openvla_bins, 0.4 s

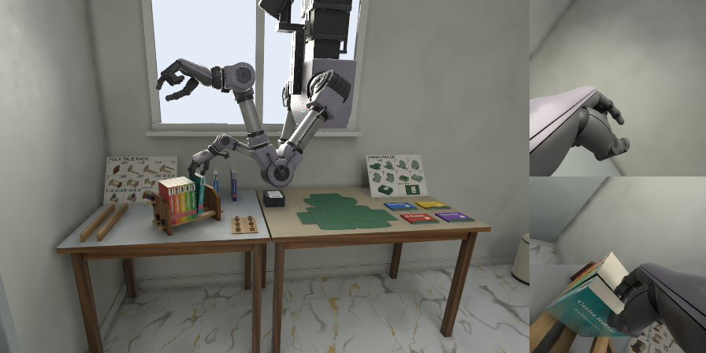R -347 -5 1448, -32 87 37, -75 0 -66, 21, tips 15 29 124, 22 65 125, 5 65 125, -12 42 56, -28 40 51. L -282 -241 793, -76 65 -7, 62 75 22, 12, tips 15 -27 124, 22 -65 125, 5 -43 74, -11 -40 66, -27 -38 59. Base. Camera 1438, 2 -96 -28

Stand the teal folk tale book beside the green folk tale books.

125 139 131 128 128 128 17 128 128 128 128 128 128 128 128 128 128 128 128 128 128 128 128 128 128 128 128 128 33 128 128 128 128 128 128 128 128 128 128 128 128 128 128 128 128 128 128
